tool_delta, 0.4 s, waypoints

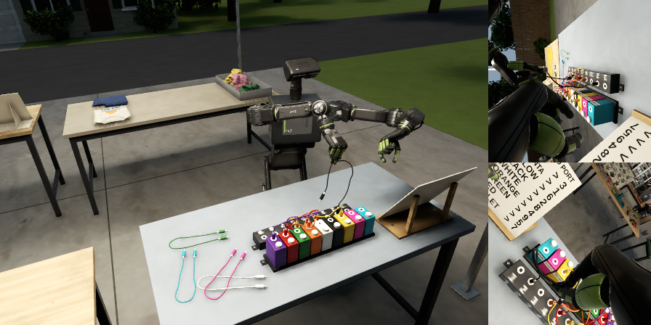R 345 667 1180, -12 99 -8, 59 1 -81, 0, tips 16 40 125, 17 49 125, 6 45 63, -10 43 56, -22 42 51. L 590 692 1221, -11 70 -70, 99 1 -15, 13, tips 15 -27 124, 15 -67 125, 6 -44 74, -10 -40 66, -22 -39 60. Base. Camera 935, -2 49 87, 100 4 0

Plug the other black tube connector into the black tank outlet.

R431407563509499556500t501515495i502487495m500500500r500500500l500500500 L500500500500500500499t500500500i500500500m500500500r500500500l500500499 B500500500
